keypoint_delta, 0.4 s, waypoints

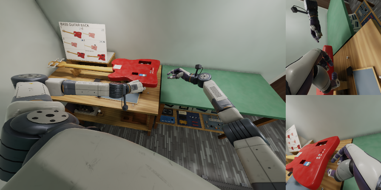R 192 471 532, -91 41 7, 8 0 100, 10, tips 15 29 125, 16 65 125, 6 44 74, -10 40 66, -21 39 59. L -38 517 435, -4 79 61, -97 11 -22, 10, tips 18 -29 107, 18 -65 107, 6 -43 74, -10 -40 66, -22 -39 59. Base. Head 26 53. Camera 1439, 0 80 60, 100 0 0

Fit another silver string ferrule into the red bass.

R500500500499500496500500505t500500500i499500501m500500500r500500500l500500500 L442607435532479530542486506t500500500i500500500m500500500r500500500l500500500 B500500500 E499500
